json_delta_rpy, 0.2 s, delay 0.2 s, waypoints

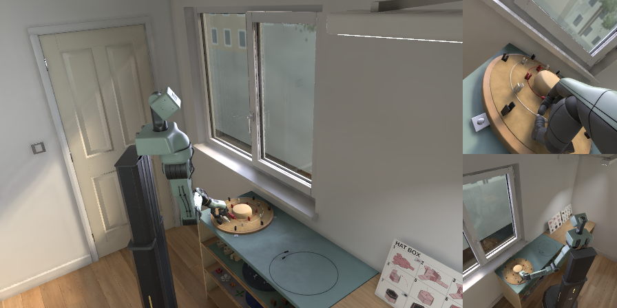R 190 560 23, 10 3 -99, 94 32 11, 0, tips 22 43 128, 25 66 131, 8 54 78, -13 51 69. Base. Camera 435 -1442 1381, -7 91 -41, 100 5 -6

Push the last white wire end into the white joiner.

{"arm": {"position": {"x": 2.3, "y": 2.0, "z": 13.2}, "rotation": {"roll": 1.3, "pitch": 0.4, "yaw": 3.1}, "grip": 0.01, "thumb": {"thumb_x": 1.5, "thumb_y": 12.6, "thumb_z": -6.0}, "index": {"index_x": 2.5, "index_y": -12.5, "index_z": -6.9}, "middle": {"middle_x": 0.0, "middle_y": 0.0, "middle_z": 1.0}, "ring": {"ring_x": 0.0, "ring_y": 0.0, "ring_z": 1.0}}}
